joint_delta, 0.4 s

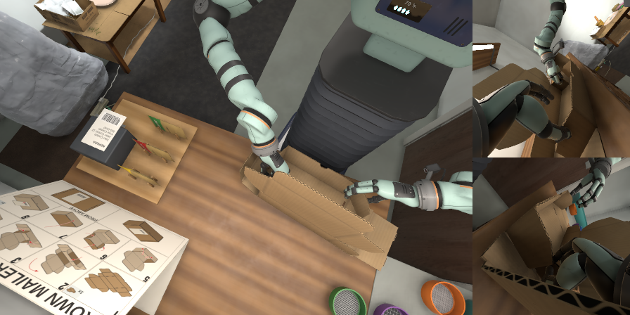R joints 44 48 -59 106 68 -48 -20, 456 -92 30, 38 -2 -92, 6 100 0, 0, tips 14 32 89, 16 44 90, 5 39 51. L joints 27 64 -52 125 52 -22 0, 383 113 82, 33 -31 -89, -32 85 -42, 59, tips 13 -2 104, 18 -73 105, 4 -73 105. Torso joints 261. Base. Camera 633 -72 662, -27 -20 -94, -56 83 -2

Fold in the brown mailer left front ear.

R497492493478503511481500t504519489i504484488m500499503 L610439405468556484456494t499494501i499500500 B500500500
